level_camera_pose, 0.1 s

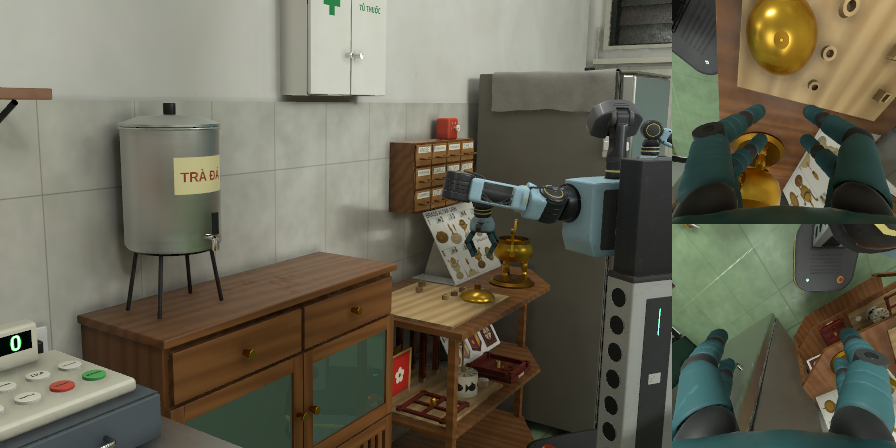R 1090 305 2486, 0 100 0, -93 0 -37, 112, tips 19 -66 131, 19 66 131, -19 66 131, -19 -66 131. L 516 515 2468, 4 99 12, -93 0 36, 37, tips 19 27 131, 19 -27 131, -19 -27 131, -19 27 131. Base. Camera 676, 0 17 99, 100 0 0
R773576872500600500407500463112t500500500i500500500m500500500r500500500 L629629867504599512407500536037t500500500i500500500m500500500r500500500 B500500500

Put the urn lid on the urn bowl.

L625639855501600502407500536037
